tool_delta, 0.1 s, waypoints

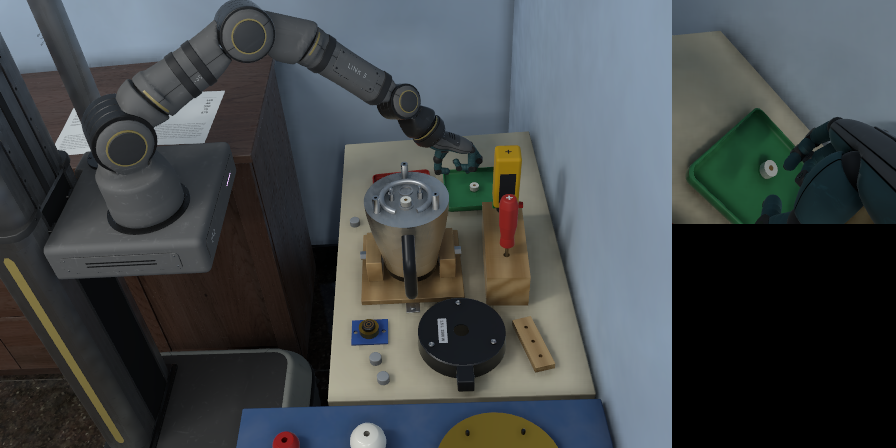R 129 904 1108, -1 100 0, 100 1 -5, 17, tips 14 19 91, 14 60 92, 5 37 62. Base. Camera 952, -9 67 74, 99 13 0

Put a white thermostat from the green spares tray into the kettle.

R498535498500501499499t500500500i500500500m500500500 B500500500
